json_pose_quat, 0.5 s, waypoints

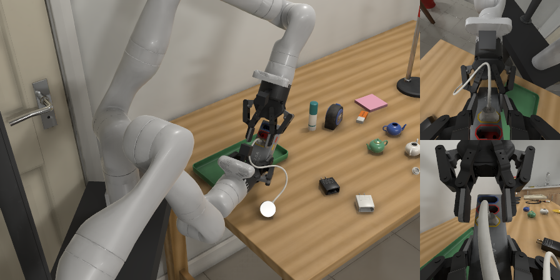R 417 382 106, 40 91 -9, 91 -40 -9, 51. L 421 388 172, -27 -44 -85, -92 39 9, 43. Camera 418 -755 973, -9 81 -58, 100 8 -4
{"right": {"position": [0.417, 0.382, 0.106], "rotation": [0.395, -0.636, -0.376, -0.546], "gripper": 0.051}, "left": {"position": [0.421, 0.388, 0.172], "rotation": [0.248, 0.542, -0.795, 0.110], "gripper": 0.043}}

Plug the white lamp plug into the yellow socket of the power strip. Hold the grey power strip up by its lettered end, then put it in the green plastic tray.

{"right": {"position": [0.416, 0.381, 0.105], "rotation": [0.394, -0.638, -0.377, -0.545], "gripper": 0.041}, "left": {"position": [0.423, 0.390, 0.176], "gripper": 0.044}}
